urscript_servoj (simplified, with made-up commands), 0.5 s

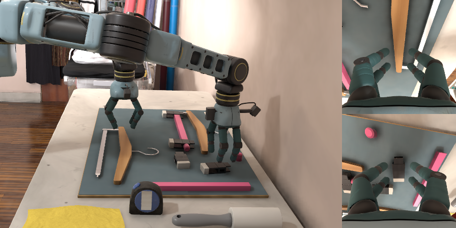R joints 86 49 -105 60 -83 73 -64, 564 -405 63, 0 0 -100, -27 -96 0, 44, tips 19 -30 131, 19 30 131, -19 30 131, -19 -30 131. L joints 82 -3 -100 76 -96 79 -118, 418 -97 63, 0 0 -100, -95 31 0, 38, tips 19 27 131, 19 -27 131, -19 -27 131, -19 27 131. Torso joints 641. Base. Camera -71 -1202 491, 48 82 -31, 87 -49 5
right: servoj([1.5040, 0.8573, -1.8304, 1.0416, -1.4524, 1.2810, -1.1242])
right: rq_move(154)
right: set_thumb([0.019, -0.030, 0.131])
right: set_index([0.019, 0.030, 0.131])
right: set_middle([-0.019, 0.030, 0.131])
right: set_ring([-0.019, -0.030, 0.131])
left: servoj([1.4283, -0.0545, -1.7450, 1.3285, -1.6718, 1.3769, -2.0546])
left: rq_move(168)
left: set_thumb([0.019, 0.027, 0.131])
left: set_index([0.019, -0.027, 0.131])
left: set_middle([-0.019, -0.027, 0.131])
left: set_ring([-0.019, 0.027, 0.131])
set_torso([0.641])
set_base([0.000, 0.000, 0.0000])

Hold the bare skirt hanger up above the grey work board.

right: servoj([1.4217, 0.8181, -1.8308, 0.9787, -1.4501, 1.2071, -1.1455])
left: servoj([1.3629, -0.0792, -1.7955, 1.2652, -1.7134, 1.3126, -2.0745])
left: set_thumb([0.019, 0.027, 0.132])
left: set_index([0.019, -0.028, 0.131])
left: set_middle([-0.019, -0.028, 0.131])
left: set_ring([-0.019, 0.028, 0.131])
set_base([0.000, 0.000, 0.0005])
